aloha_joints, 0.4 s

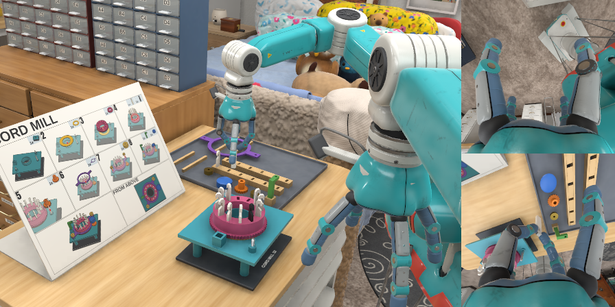R joints 68 100 -66 113 -80 81 39, 389 -463 884, 1 -1 -100, -99 17 -1, 7, tips 0 -10 123, 83 0 118, 0 11 123, -83 0 118. L joints 107 62 -58 126 -57 98 2, 303 160 1045, 0 0 -100, 0 -100 0, 126, tips 0 73 123, 73 0 123, 0 -73 123, -73 0 123. Torso joints 338. Base. Camera 520 581 1380, -10 -89 -44, -99 9 5
[1.864, 1.081, -1.020, 2.192, -0.993, 1.719, 0.042, 1.00, 0.000, 0.073, 0.123, 0.073, 0.000, 0.123, 0.000, -0.073, 0.123, -0.073, 0.000, 0.123, 1.184, 1.751, -1.152, 1.978, -1.390, 1.405, 0.686, 0.05, 0.000, -0.010, 0.123, 0.083, 0.000, 0.118, 0.000, 0.011, 0.123, -0.083, 0.000, 0.118, 0.338, 0.000, 0.000, 0.000]

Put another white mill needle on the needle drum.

[1.864, 1.081, -1.019, 2.192, -0.993, 1.719, 0.042, 1.00, 0.000, 0.073, 0.123, 0.073, 0.000, 0.123, 0.000, -0.073, 0.123, -0.073, 0.000, 0.123, 1.347, 1.596, -1.172, 2.091, -1.381, 1.497, 1.773, 0.00, 0.000, 0.001, 0.117, 0.078, 0.000, 0.121, 0.000, -0.005, 0.113, -0.075, 0.000, 0.122, 0.338, 0.000, 0.000, 0.000]
